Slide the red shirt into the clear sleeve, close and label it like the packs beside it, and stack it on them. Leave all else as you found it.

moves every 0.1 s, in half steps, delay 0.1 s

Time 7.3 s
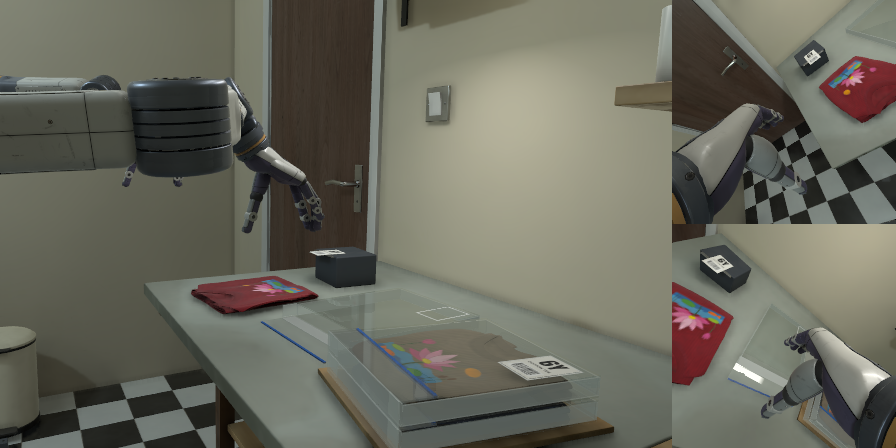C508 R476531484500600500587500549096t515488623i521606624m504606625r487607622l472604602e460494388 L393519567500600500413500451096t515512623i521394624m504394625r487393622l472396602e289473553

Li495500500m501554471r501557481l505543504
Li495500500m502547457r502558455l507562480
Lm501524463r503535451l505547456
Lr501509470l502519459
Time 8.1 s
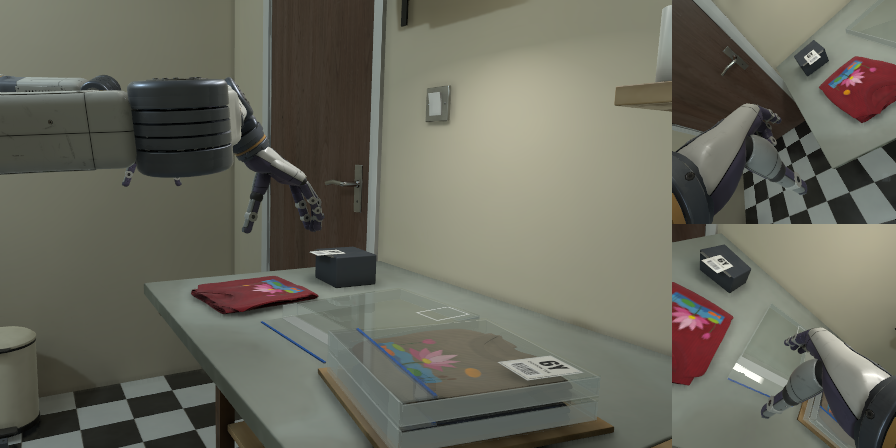C508 R476531484500600500587500549096t515488623i521606624m504606625r487607622l472604602e460494389 L393519567500600500413500451072t515512623i515395624m506456575r490460570l479462562e289473553

Ri497500500m500467494r500480501l501492504 Lr500500498l500499498
Ri495500500m501445473r501448487l503463506 Lr500500498
Rm502451457r502439457l507439486
Ri497500500m501475462r502461448l506449460 Lr500500498
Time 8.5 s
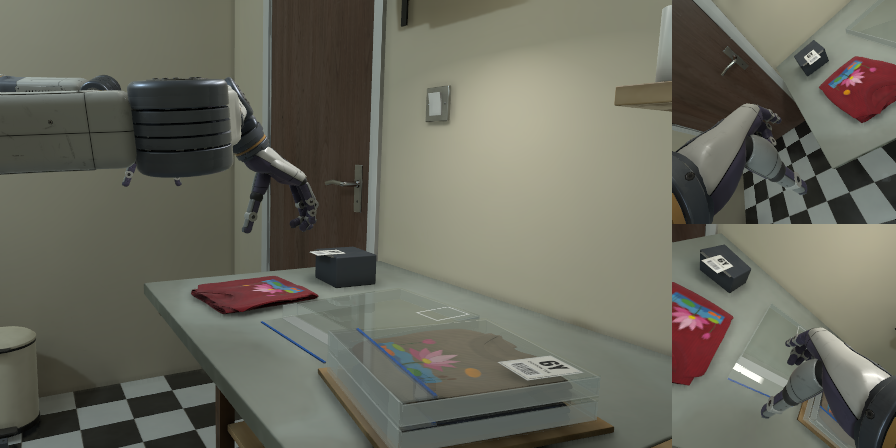C508 R476531484500600500587500549078t515488623i517605624m505558607r488565615l474577609e460494389 L393519567500600500413500451072t515512623i515395624m506456574r490460567l479461560e289473553

Rm501493480r502488463l504476457
Rm501498493r501499489
Rm500499495r500500498
Rm500500496r500500498
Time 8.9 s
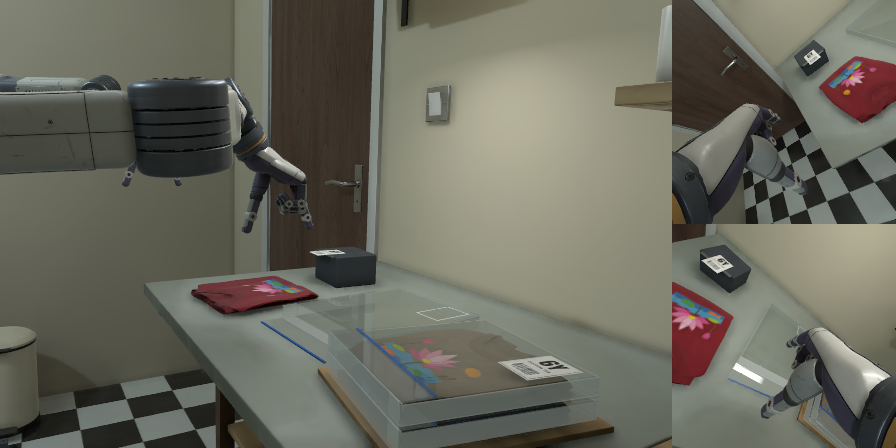C508 R476531484500600500587500549071t515488623i515605624m506543578r490540570l479538564e460494389 L393519567500600500413500451072t515512623i515395624m506456574r490460566l479461560e289473553

Rl501500498
Rr500500498
Rr500500498l500500498
hold
Rl500500499
Rl500501499
hold
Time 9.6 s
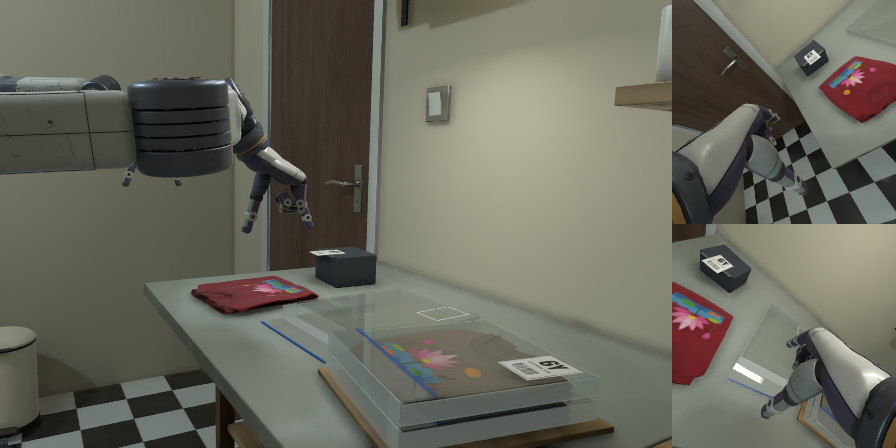C508 R476531484500600500587500549072t515488623i515605624m506544574r490540566l479539560e460494389 L393519567500600500413500451072t515512623i515395624m506456574r490460566l479461560e289473553

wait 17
L499500502
L495500508500498500500
L487502516498494499500
L480504523499492497500e486524500
L476506530498490496500e478534500
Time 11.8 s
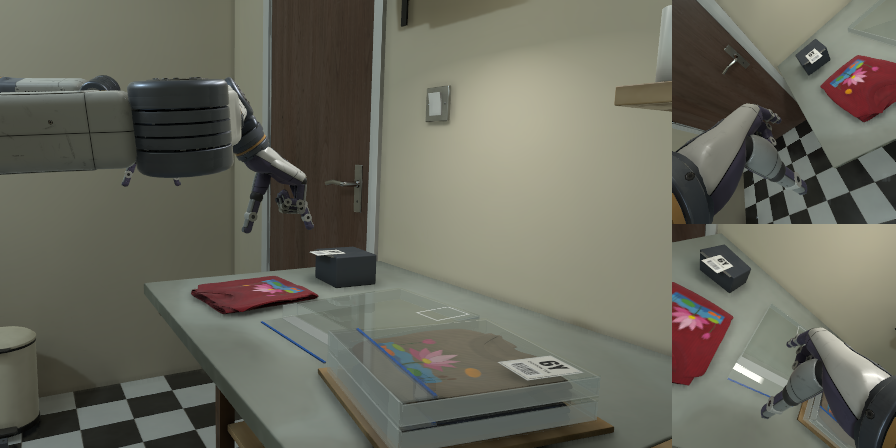C508 R476531484500600500587500549072t515488623i515605624m506544574r490540566l479539560e460494388 L392519568500600500414500450072t515512623i515395624m506456574r490460566l479461560e288474553

L474510533497490498500e476540501
L473516535495488497500e477550502
L474522536495488497500e483558504
L479528532492488497500e491566506
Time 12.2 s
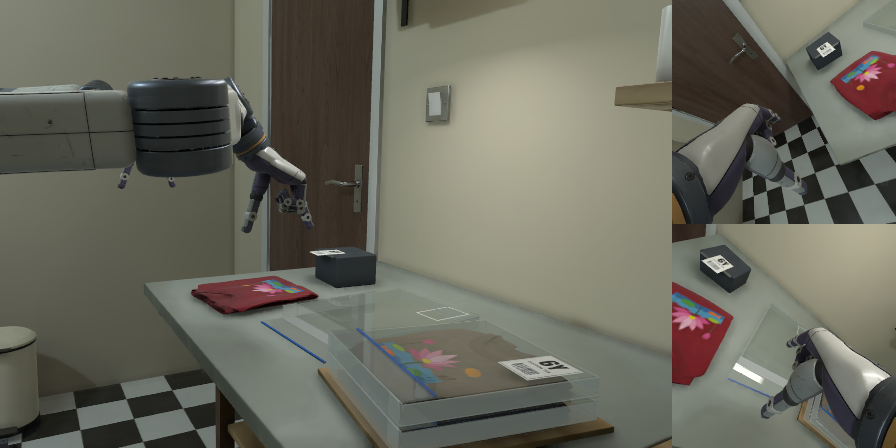C508 R476531484500600500587500549072t515488623i515605624m506544574r490540566l479539560e460494388 L387521574503600497418501443072t515512623i515395624m506456574r490460566l479461560e283482553

L486534525491490499500
L498538518491494499500e505576510
L512538508491498499500e522578514
L524538499491500499500e536576514
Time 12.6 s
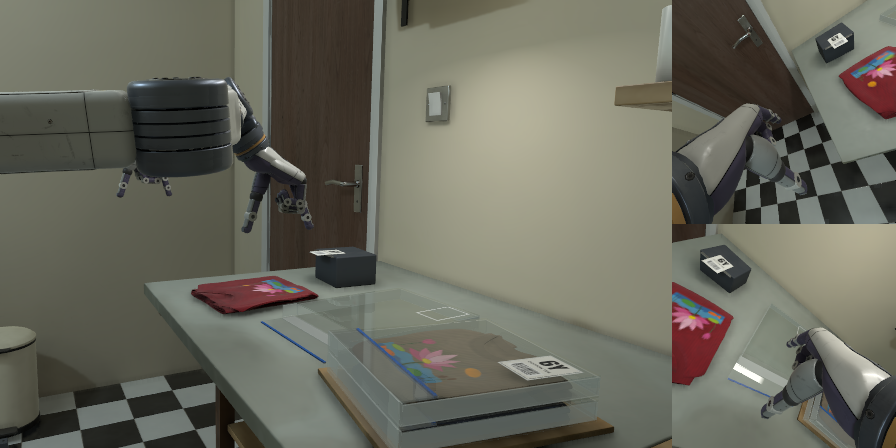C508 R476531484500600500587500549072t515488623i515605624m506544574r490540566l479539560e460494388 L385527579505600492421499438072t515512623i515395624m506456574r490460566l479461560e283497555

L540532490493504500500e545570515
L550530482496508502500e557564515
L560520477498510503500e566550516
L565514470500512504500e573538516
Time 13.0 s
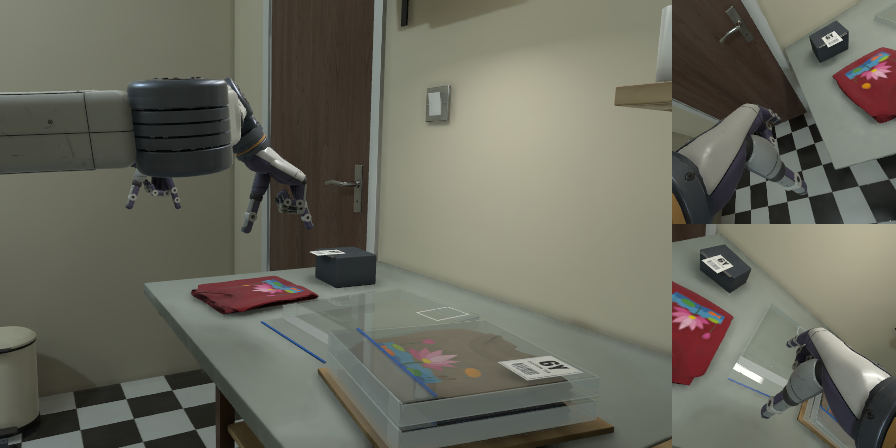C508 R476531484500600500587500549072t515488623i515605624m506544574r490540566l479539560e460494389 L391534578505599487420496440072t515512623i515395624m506456574r490460566l479461560e292511558

L566504469502512504500e572530514
L565498466504512505500e573520512
L561492465505512503500e573510509
L554490468507512504500e562502507
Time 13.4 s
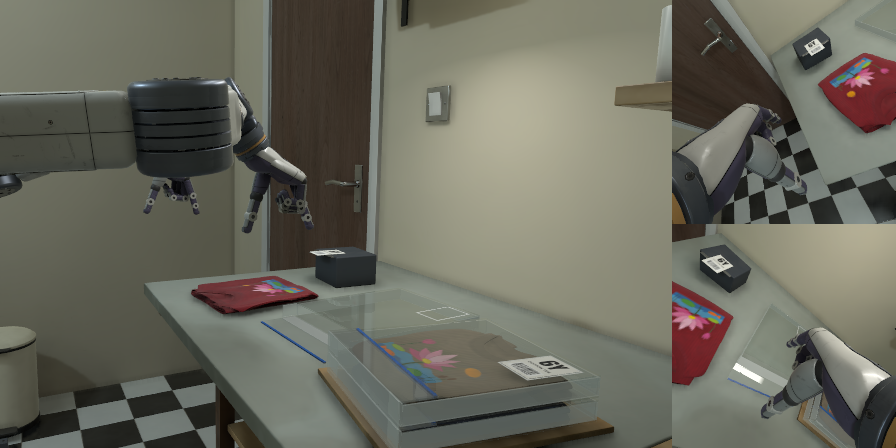C508 R476531484500600500587500549072t515488623i515605624m506544574r490540566l479539560e460494389 L404535572500599487416493447072t515512623i515395624m506456574r490460566l479461560e307517561

L545488472508510503500e552498505
L537486476508510503500e543496504
L528488482e534494503
L518492488503504502500
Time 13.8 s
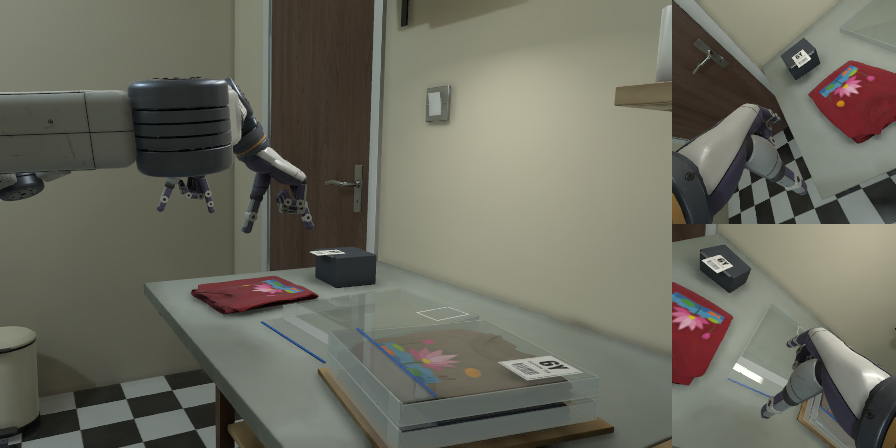C508 R476531484500600500587500549072t515488623i515605624m506544574r490540566l479539560e460494389 L414533566497600492412494453072t515512623i515395624m506456574r490460566l479461560e318517562

hold
hold
hold
R483516515504502498500 L532518499497502501500
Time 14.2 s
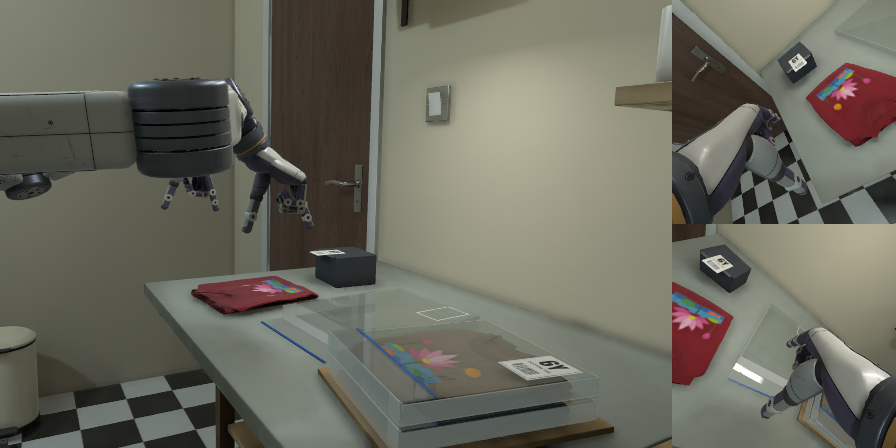C508 R476531484500600500587500549072t515488623i515605624m506544574r490540566l479539560e460494389 L416532564496600494411494455072t515512623i515395624m506456574r490460566l479461560e321517562

R465536532508504495500 L564536494494504501500
R453552546512506493500 L589552491492504505500r500499500
R451556549513506492500 L593554493492504505500
R443558551513506492500 L594556492492504505500
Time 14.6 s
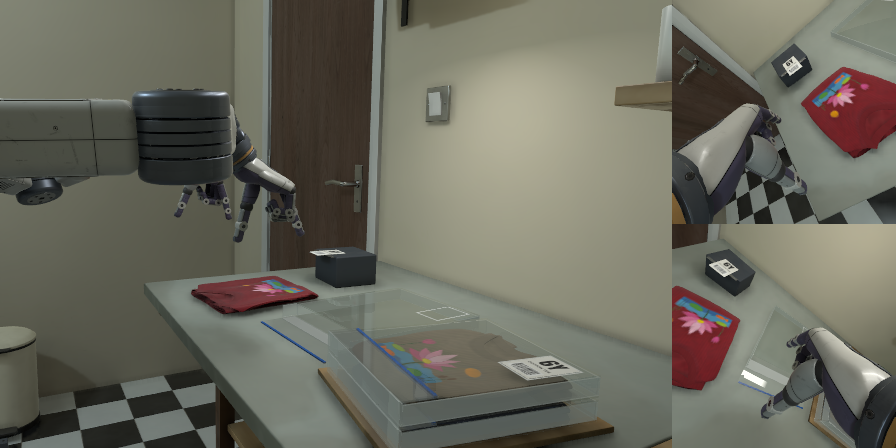C508 R470537489503600504588495547072t515488623i515605624m506544574r490540566l479539560e460497393 L426538563494599490410491457072t515512623i515395624m506456574r490460566l479461560e331520560

R441556550513506492500 L594554492493504503500
R443556551513508492500 L596554491493504503500
R443558551514508490500 L598556492493506503500
R443558551514508490500 L596556491493506503500
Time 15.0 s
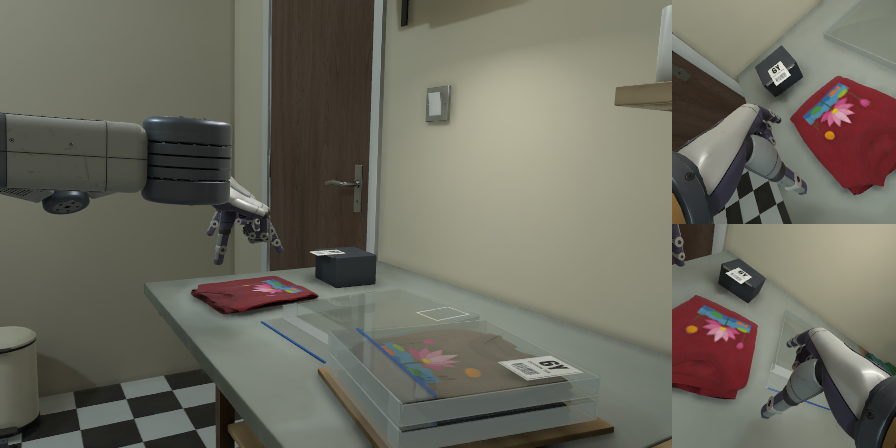C508 R459548500509599513590486542072t515488623i515605624m506544574r490540566l479539560e457504403 L445549561491598485409485460072t515512623i515395624m506456574r490460566l479461560e349524555

R444556550511508490500 L594554492493504503500
R447552544510506492500 L588550493493504503500
R457544537510506492500 L577544495496504502500
R474526521 L548528496499502502500
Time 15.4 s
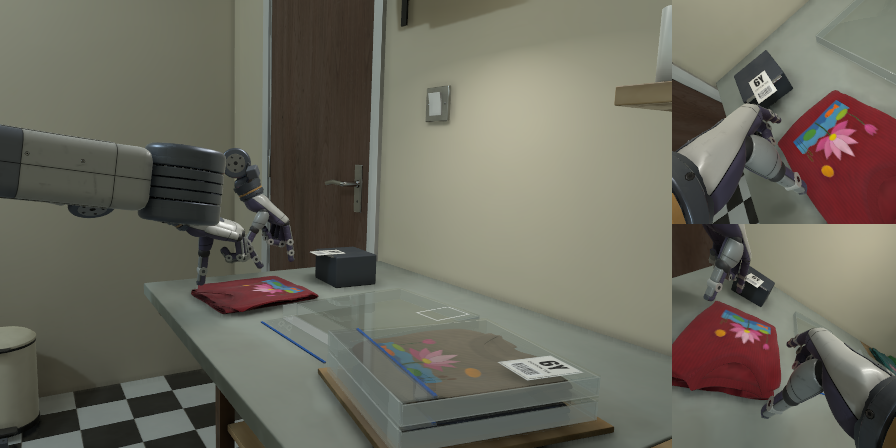C508 R449559510517597520591477535072t515488623i515605624m506544574r490540566l479539560e452511415 L464560559487597480409480465072t515512623i515395624m506456574r490460566l479461560e368523545

R489510510 L520512499500500500500
hold
hold
hold
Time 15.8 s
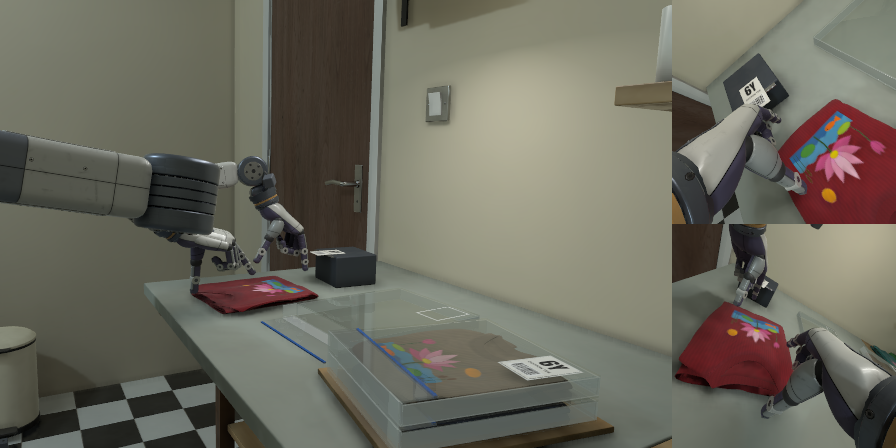C508 R445563513519596522591474533072t515488623i515605624m506544574r490540566l479539560e450514419 L470563559486597479408479466072t515512623i515395624m506456574r490460566l479461560e375521540

hold
R501500498
R502500497
hold
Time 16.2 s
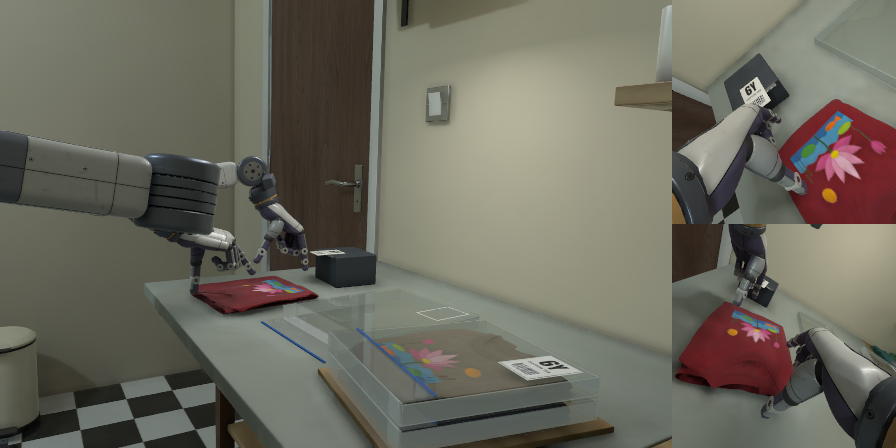C508 R445563513519596522591474533072t515488623i515605624m506544574r490540566l479539560e450514419 L470563559486597479408480465072t515512623i515395624m506456574r490460566l479461560e375521540

hold
hold
hold
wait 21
R504522505 L496522495
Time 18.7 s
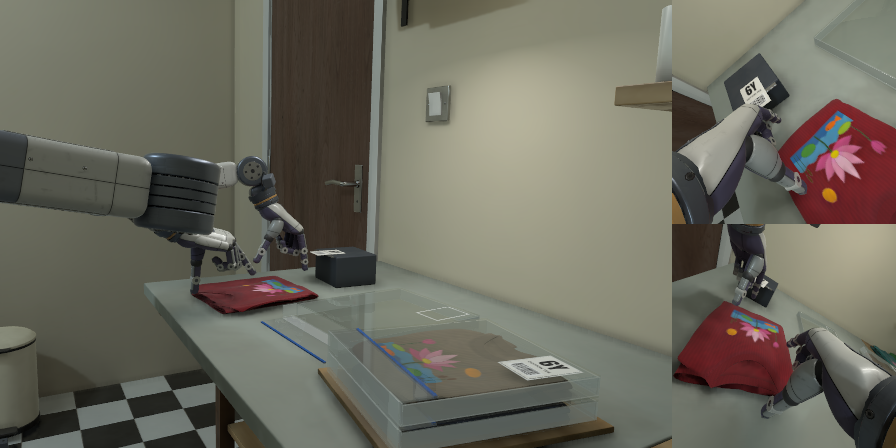C508 R446563513519596522591474533072t515488623i515605624m506544574r490540566l479539560e450514419 L470563559486597479408480465072t515512623i515395624m506456574r490460566l479461560e375521540

R511540509 L492542490
R516544515e491530503 L485544486
R521530519e491520506 L482530484
R525516509 L469514489500502500500
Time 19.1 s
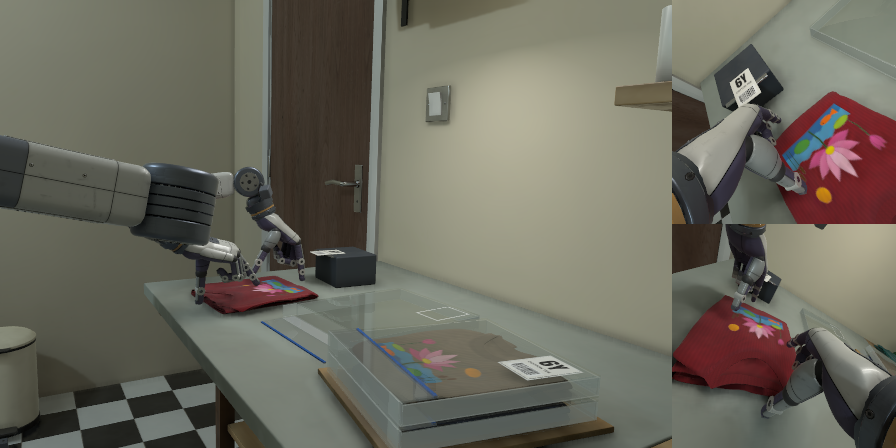C508 R448570515519596522591475533072t515488623i515605624m506544574r490540566l479539560e449517419 L468570557486597479408480465072t515512623i515395624m506456574r490460566l479461560e373525540

R530506494 L456506502500504500500
R541500477 L437500516500504500500e434514539
R550498468 L423502524500506500500
R557500468501500498500 L411502523499506502500
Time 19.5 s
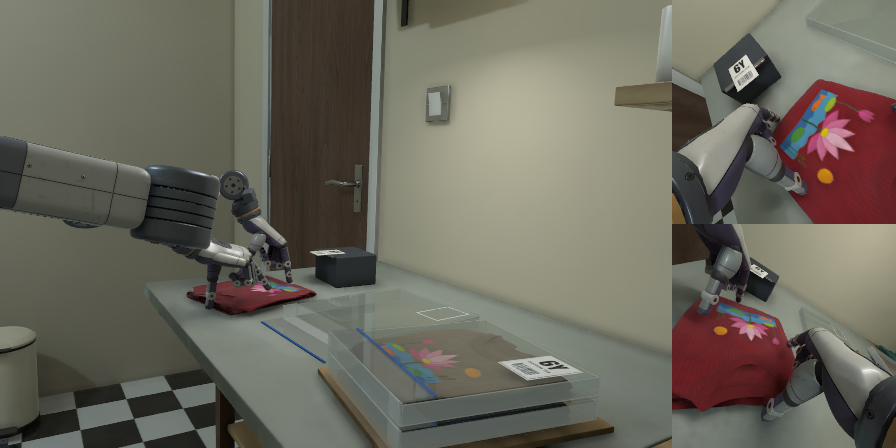C508 R455571513519596522591475534075t514484622i515605624m506544574r490540566l479539560e450518417 L458571558486597480408480467073t515512623i514391622m506456574r490460566l479461560e364529545

R560498474t502505502 L406500516497508501500i502505502
R560498484502502497500t503506502 L406500506i503506503
R561498494t504507503 L407502497497506501500i503506503
R560498503504502498500t506507503 L409502486499506502500i503506503
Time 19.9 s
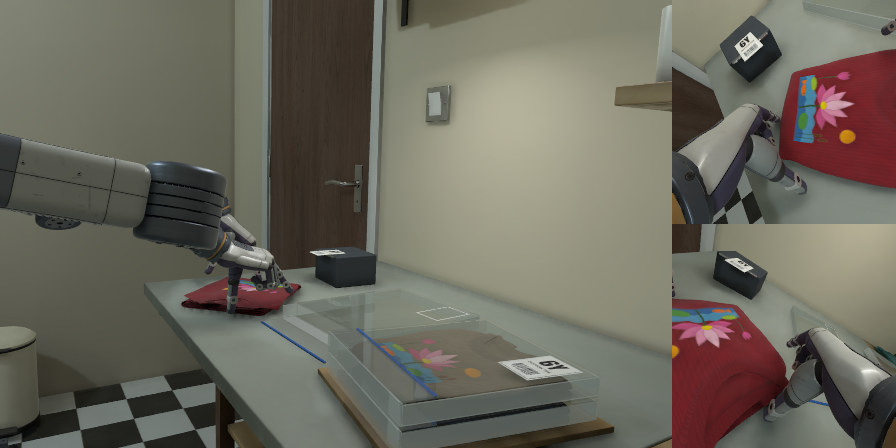C508 R466571508520595522590473533074t511485622i515605624m506544574r490540566l479539560e454516409 L439571561486597481407480470073t515512623i513392622m506456574r490460566l479461560e345532553

R561496513504502498500t507506503 L408502476499506502500i504506503
R554498523505502496500t509505502 L413502465499506502500
R550498533507502497500 L416502457497506501500e411482512
R542498542508500498500t510501501 L421502449i504501501
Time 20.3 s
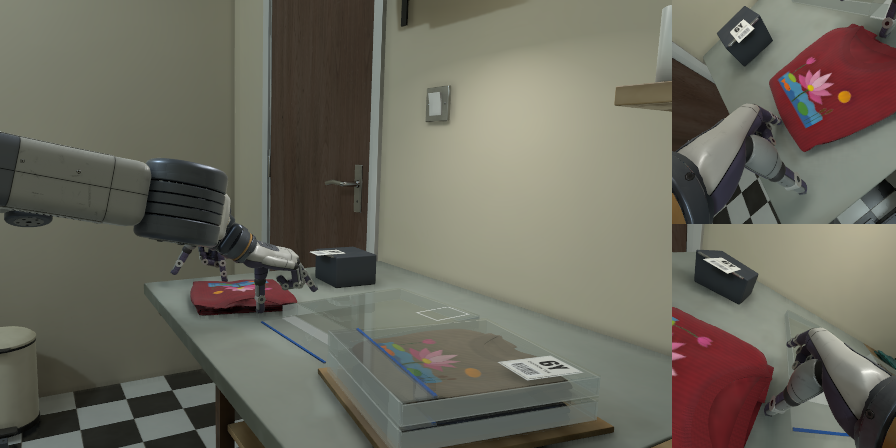C508 R478570510522595524590471532067t512492624i515605624m506544574r490540566l479539560e454515408 L421571557485597482406480473070t515512623i514398625m506456574r490460566l479461560e326532557

R537496550508500498500t509499500 L427502440497504501500i504499500
R533496559511502498500t509497500 L438502431i504497499
R527498568513502499500t508495499 L446502425497504501500i504495499
R521498578513502499500t507493498e462500573 L459502416497504501500i504493498
